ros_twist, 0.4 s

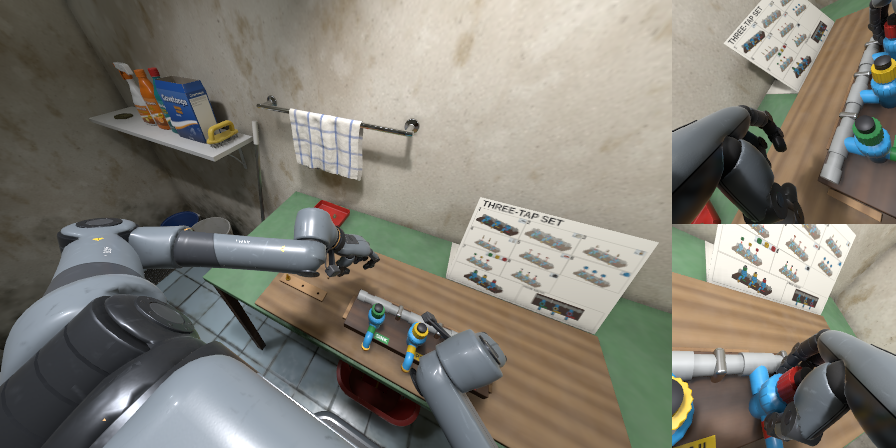R 413 -149 102, 0 0 -100, 77 -64 0, 41, tips 16 18 123, 26 77 125, 6 74 124, -14 43 57. L 462 166 182, 1 0 -100, -81 58 -1, 22, tips 18 -20 108, 26 -73 109, 6 -44 75, -13 -40 66. Base. Camera 122 41 702, 63 35 -70, 48 -88 0

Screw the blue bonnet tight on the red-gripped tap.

right_twist: {linear: {x: 0.002, y: -0.001, z: 0.001}, angular: {x: -0.01, y: -0.01, z: 1.93}}
right_gripper: {position: 0.048}
right_thumb: {thumb_x: 0.003, thumb_y: -0.005, thumb_z: 0.000}
right_index: {index_x: 0.000, index_y: 0.004, index_z: 0.000}
right_middle: {middle_x: 0.000, middle_y: 0.006, middle_z: 0.000}
right_ring: {ring_x: 0.000, ring_y: -0.001, ring_z: 0.011}
left_twist: {linear: {x: 0.000, y: 0.000, z: 0.000}, angular: {x: 0.00, y: 0.00, z: 0.00}}
left_gripper: {position: 0.022}
left_thumb: {thumb_x: 0.000, thumb_y: 0.000, thumb_z: 0.000}
left_index: {index_x: 0.000, index_y: 0.000, index_z: 0.000}
left_middle: {middle_x: 0.000, middle_y: 0.000, middle_z: 0.000}
left_ring: {ring_x: 0.000, ring_y: 0.000, ring_z: 0.000}
cmd_vel: {linear: {x: 0.000, y: 0.000}, angular: {z: 0.000}}
